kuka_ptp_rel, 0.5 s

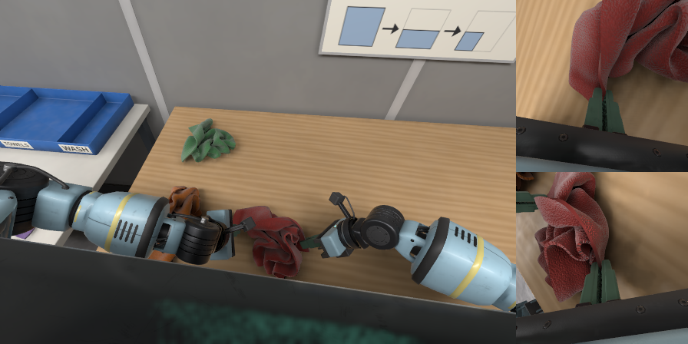R joints 46 42 -72 104 69 -46 4, 371 -79 826, 9 62 -78, 74 -57 -37, 3. L joints 69 38 -110 116 13 -62 25, 385 115 821, 55 -19 -81, -83 -21 -51, 3. Torso joints 516. Base. Head 8 50. Camera 89 11 1436, 64 9 -77, 14 -99 0

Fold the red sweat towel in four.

R: PTP_REL {A1 3.21, A2 1.02, A3 -1.76, A4 6.31, A5 -10.31, A6 -4.14, A7 -1.24}
R: GRIP(1.5)
L: PTP_REL {A1 5.89, A2 1.69, A3 -1.47, A4 2.75, A5 7.09, A6 2.73, A7 -5.76}
